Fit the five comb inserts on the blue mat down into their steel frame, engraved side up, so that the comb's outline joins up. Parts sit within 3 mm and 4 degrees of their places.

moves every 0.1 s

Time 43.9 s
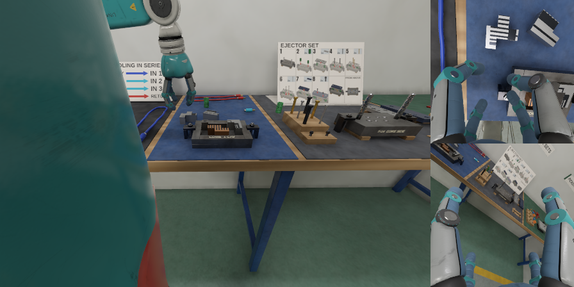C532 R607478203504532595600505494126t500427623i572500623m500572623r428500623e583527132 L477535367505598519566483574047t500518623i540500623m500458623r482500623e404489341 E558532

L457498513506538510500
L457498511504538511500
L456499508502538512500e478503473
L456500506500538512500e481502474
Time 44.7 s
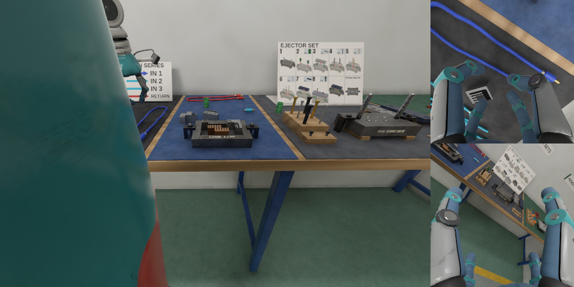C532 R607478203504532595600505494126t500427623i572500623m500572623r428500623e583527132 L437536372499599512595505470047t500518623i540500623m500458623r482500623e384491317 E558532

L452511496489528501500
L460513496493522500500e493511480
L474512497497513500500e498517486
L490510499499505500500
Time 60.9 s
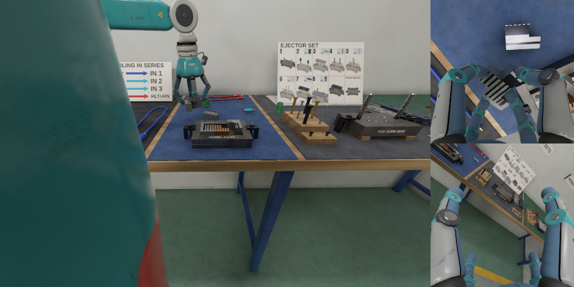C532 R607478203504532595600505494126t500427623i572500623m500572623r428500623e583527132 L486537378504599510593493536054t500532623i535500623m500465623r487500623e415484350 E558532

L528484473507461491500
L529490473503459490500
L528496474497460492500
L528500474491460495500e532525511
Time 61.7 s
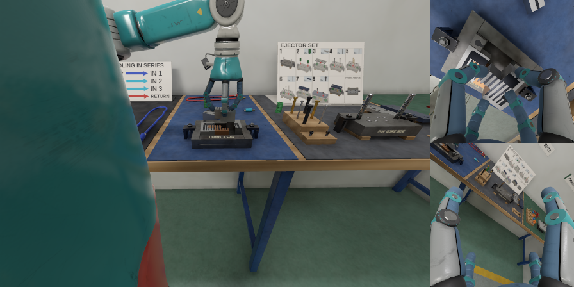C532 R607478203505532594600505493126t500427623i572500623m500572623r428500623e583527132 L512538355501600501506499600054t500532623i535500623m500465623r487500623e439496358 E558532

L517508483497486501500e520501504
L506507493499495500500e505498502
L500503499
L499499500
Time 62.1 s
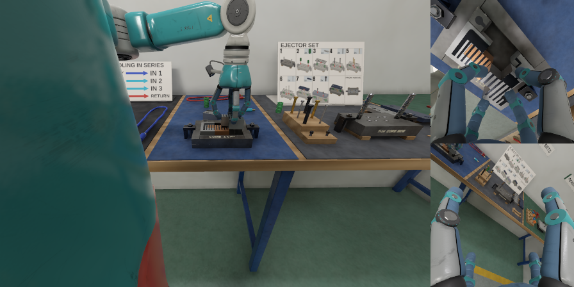C532 R607478203504532594600505494126t500427623i572500623m500572623r428500623e583527132 L515542352500600500497500600054t500532623i535500623m500465623r487500623e444496359 E558532

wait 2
Lt500484494i476501491r523501485
L500498499i476501491r523501485
L501499498500500499500i476501492r523501486
L501501499
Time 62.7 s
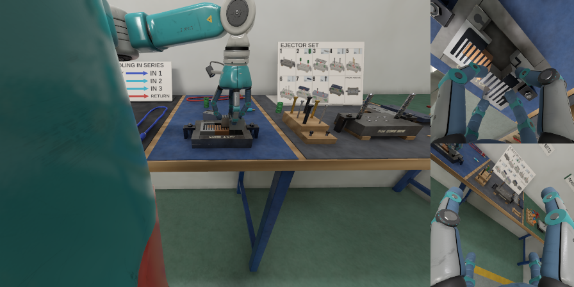C532 R607478203504532595600505494126t500427623i572500623m500572623r428500623e583527132 L516542352501600500498500600054t500532623i535500623m500465623r487500623e444496359 E558532

L500502499
L499503499
L499503499i476501491r523501485
L500503500i476501491r523501485
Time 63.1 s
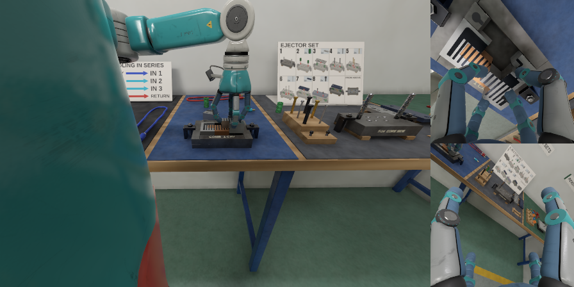C532 R607478203504532595600505494126t500427623i572500623m500572623r428500623e583527132 L515545352501600500498500600054t500532623i535500623m500465623r487500623e444497359 E558532

L500503500i476501491r522501485
L499503500i476501492r522501486
L499502499i476501491r522501486
Li476501491r522501486
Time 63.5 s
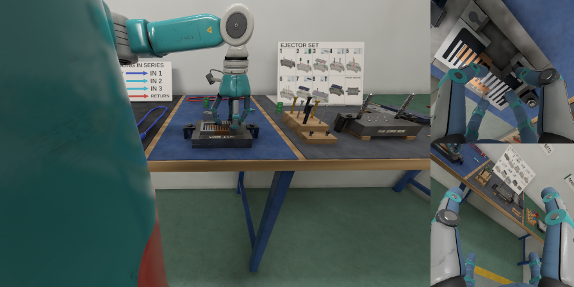C532 R607478203504532595600505494126t500427623i572500623m500572623r428500623e583527132 L515547352501600500498500600054t500532623i535500623m500465623r487500623e443498358 E558532

L500498499i476501491r522501486
Li476501491r522501486
Li476501491r522501486
Lt500502500i496501499m500502500r505501497
Lt500511500i507500500m500493500r496500500
Li508500501r496500500
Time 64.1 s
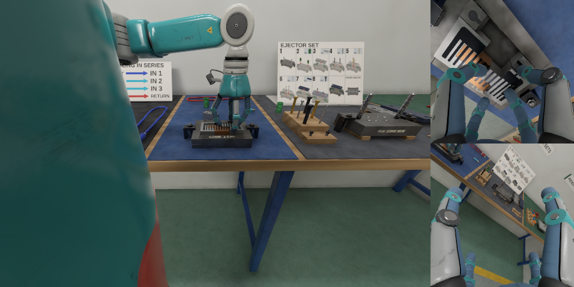C532 R607478203504532595600505494126t500427623i572500623m500572623r428500623e583527132 L516547352501600500498500600063t500538623i538500623m500462623r486500623e444498358 E558532

L499498500t500508500i508500501m500494500r496500500
L499500500t500499500i504500500m500499500r496500500
Lt500496500i500500499m500501500
Lr499500500
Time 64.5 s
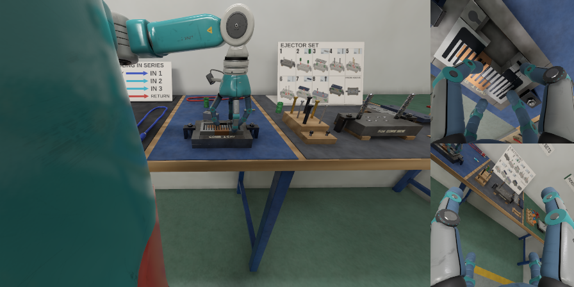C532 R607478203504532595600505494126t500427623i572500623m500572623r428500623e583527132 L516547352501600500498500600067t500540623i542500623m500459623r482500623e444498358 E558532

Li499500500
Lm500501500
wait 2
L499492500
L498484502501501500500
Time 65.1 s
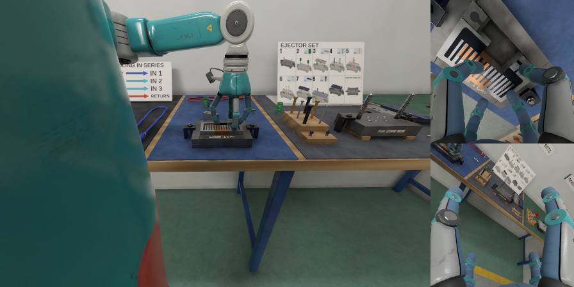C532 R607478203504532595600505494126t500427623i572500623m500572623r428500623e583527132 L515545352501600500498500600065t500539623i542500623m500460623r482500623e444498359 E558532

L493477514502504499500
L486476529503508498500
L479482541504513498500
L476490547505518499500
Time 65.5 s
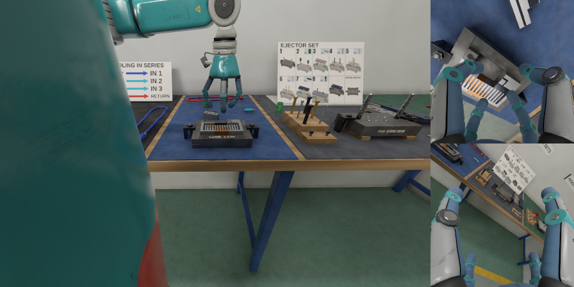C532 R607478203504532595600505494126t500427623i572500623m500572623r428500623e583527132 L510537363503600504510496599065t500539623i542500623m500460623r482500623e436488359 E558532

L476497551501520501500
L477504550497519503500
L480510543496515503500
L484514532497510502500
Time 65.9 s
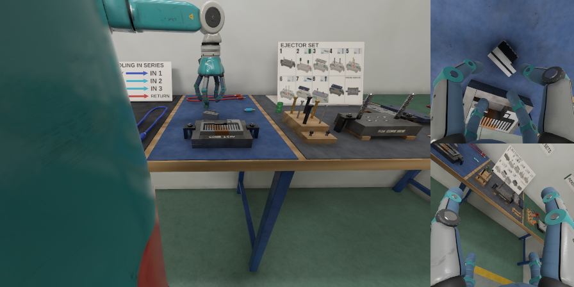C532 R607478203504532595600505494126t500427623i572500623m500572623r428500623e583527132 L499539386501600501537499593065t500539623i542500623m500460623r482500623e432484358 E558532

L491512517499505501500
L497509505500502501500
L500504500
hold
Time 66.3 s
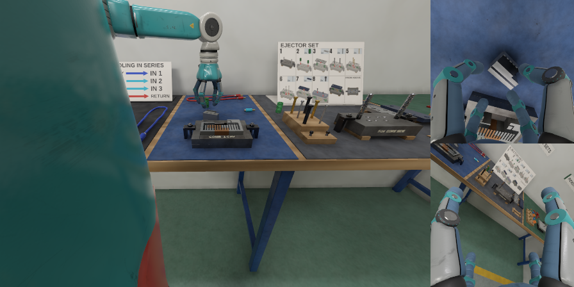C532 R607478203504532595600505494126t500427623i572500623m500572623r428500623e583527132 L498543389500600500540500591065t500539623i542500623m500460623r482500623e433486358 E558532

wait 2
Lt500509500i506500500m500505500r490500500
Lr484500503
Lr483500503
Lr483500502
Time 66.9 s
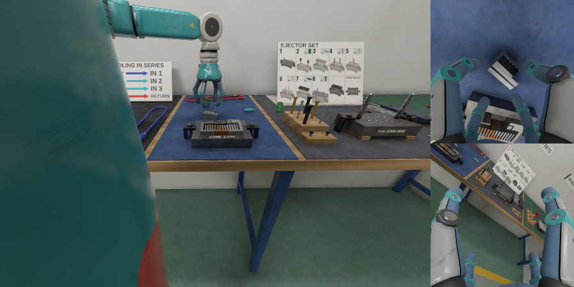C532 R607478203504532595600505494126t500427623i572500623m500572623r428500623e583527132 L498543389500600500540500592069t500547623i547500623m500464623r469500625e433486358 E558532

Lr485500500
Lr486500499
Lr487500498
Lr488500497
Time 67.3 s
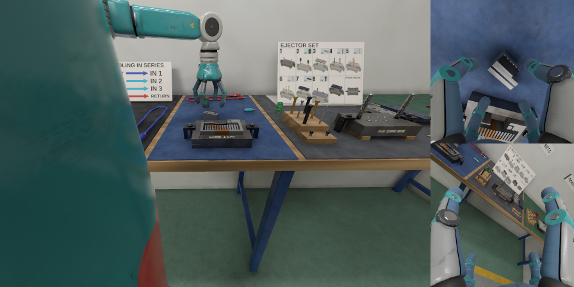C532 R607478203504532595600505494126t500427623i572500623m500572623r428500623e583527132 L498543389500600500540500592070t500547623i547500623m500465623r452500625e433486358 E558532

Lr492500498
hold
hold
L500504500t500494500i495500500m500505500r505500500
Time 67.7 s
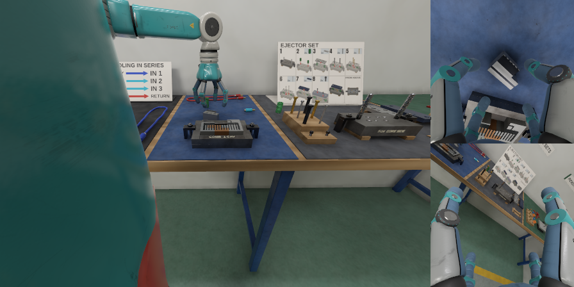C532 R607478203504532595600505494126t500427623i572500623m500572623r428500623e583527132 L498543389500600500540500592070t500547623i547500623m500465623r445500623e433486358 E558532

L500510500r505500500
L500514499t500495500i495500500m500505500r505500500
L501516499500500499500t500495500i495500500m500505500r505500500
L501514500t500495500i495500500m500505500r505500500
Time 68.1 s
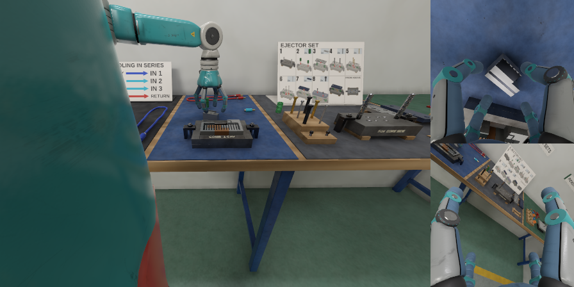C532 R607478203504532595600505494126t500427623i572500623m500572623r428500623e583527132 L498549389500600500540500591057t500541623i542500623m500470623r450500623e433489358 E558532

L500510500t500495500i495500500m500505500r505500500
L499506499t500495500i495500500m500505500r505500500
L499504499t500495500i495500500m500505500r505500500
Lt500495500i495500500m500505500r505500500
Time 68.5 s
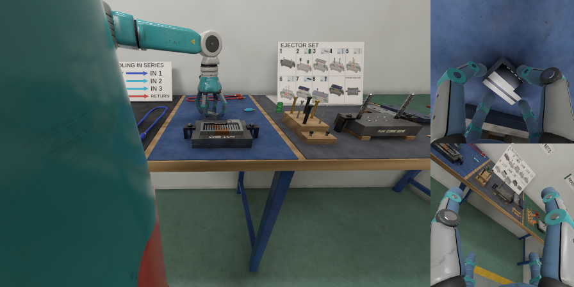C532 R607478203504532595600505494126t500427623i572500623m500572623r428500623e583527132 L498553389500600500540500591045t500534623i536500623m500476623r456500623e433491358 E558532

Lt500495500i495500500m500505500r505500500
Lt500501500i495500500m500505500r505500500
Li495500500m500505500r505500500
Lt500501500i499500500m500506500r505500500
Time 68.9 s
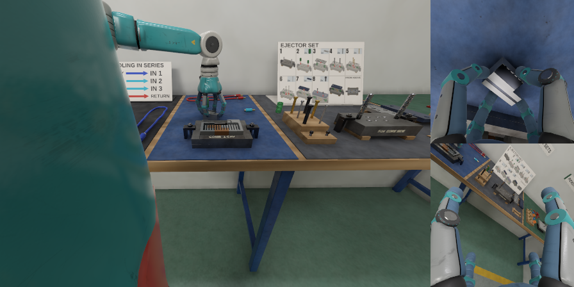C532 R607478203504532595600505494126t500427623i572500623m500572623r428500623e583527132 L498553389500600500540500591039t500534623i532500624m500482624r461500623e433491358 E558532

Lm500506500r500500499
Lt500496499i493500498m500506497r506500499
Lt500489497i483500495m500514492r515500497
Lt500483494i476500490m500521486r524500493
Li475500490m500522486r525500492
Li476500490
hold
L500497500
L500490500m500521488
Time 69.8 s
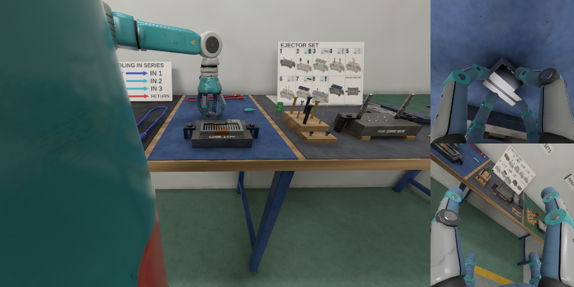C532 R607478203504532595600505494126t500427623i572500623m500572623r428500623e583527132 L498553389500600500540500591034t500532623i530500623m500484623r463500623e433491358 E558532

L500481500500502500500
L501474497501512500500
L501470494502524500500
L501474491502533499500
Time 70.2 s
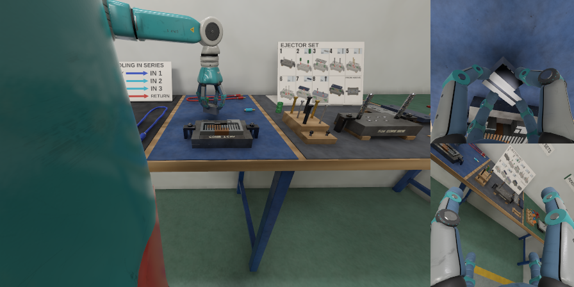C532 R607478203504532595600505494126t500427623i572500623m500572623r428500623e583527132 L499544388500600501557499582034t500532623i530500623m500484623r463500623e432486358 E558532

L502480489502539499500
L503485487503541500500
L503487486503542501500
L503490486502542501500
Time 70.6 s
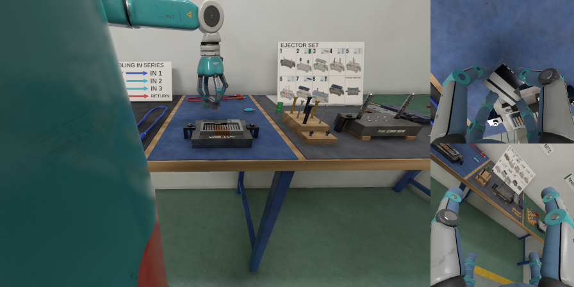C532 R607478203504532595600505494126t500427623i572500623m500572623r428500623e583527132 L500538382501600505594497534034t500532623i530500623m500484623r463500623e430481358 E558532

L503493486501542501500
L503495486501542501500
L503496486501542501500
L503497486501541502500
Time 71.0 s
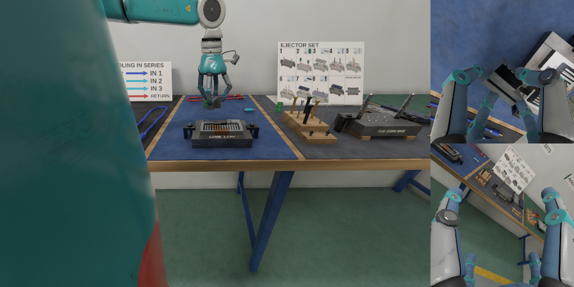C532 R607478203504532595600505494126t500427623i572500623m500572623r428500623e583527132 L502536376502600505596499472034t500532623i530500623m500484623r463500623e430479358 E558532

L503497485500542502500
L504498485499542502500
L504499484499542502500
L504500483499542502500
